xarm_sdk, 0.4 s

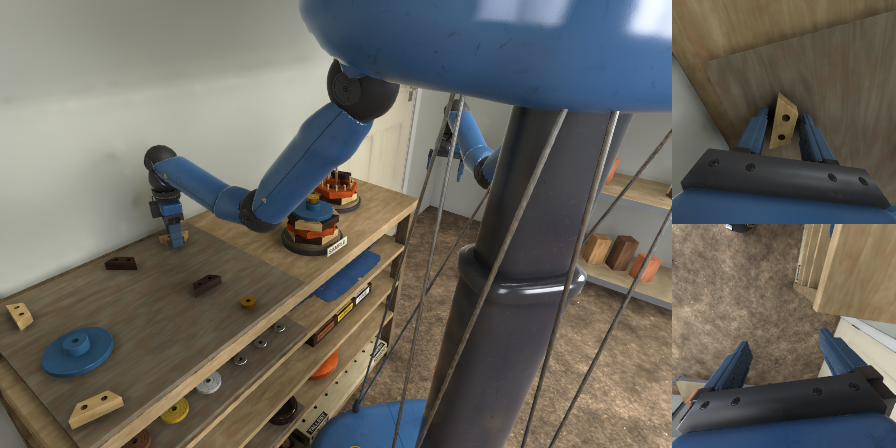R 636 -260 100, 0 0 -100, 46 89 0, 94. L 436 612 26, -1 0 -100, -94 -33 1, 45. Base. Camera -540 391 613, 85 -20 -49, -20 -98 5
right.set_servo_cartesian([636.4, -260.2, 99.7, 180.0, 0.1, 152.5])
right.set_gripper_position(850)
left.set_servo_cartesian([436.2, 611.6, 25.9, 179.5, 0.0, -70.5])
left.set_gripper_position(406)
base.move(0.0, 0.0, 0.0)

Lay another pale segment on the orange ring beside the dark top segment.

right.set_servo_cartesian([636.5, -260.3, 99.5, 180.0, 0.1, 152.5])
left.set_servo_cartesian([436.4, 612.1, 26.3, 179.5, 0.1, -70.5])
left.set_gripper_position(44)
base.move(0.1, -0.1, 0.0)
